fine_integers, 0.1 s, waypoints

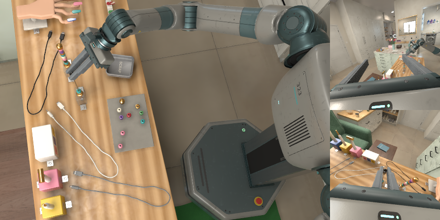R 757 -281 1044, 68 26 -69, 36 -93 0, 14. L 633 274 1283, 60 -80 -7, -80 -60 0, 128. Base. Camera 602 218 2115, -12 -30 -95, -99 13 9
75745,-28107,104395,-27127,-5147,-11695,1415,63298,27373,128304,17330,-8640,16117,12800,0,0,0

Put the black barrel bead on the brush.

75683,-28202,102591,-27018,-5187,-11694,0,63258,27345,128330,17326,-8645,16126,12800,-51,13,1
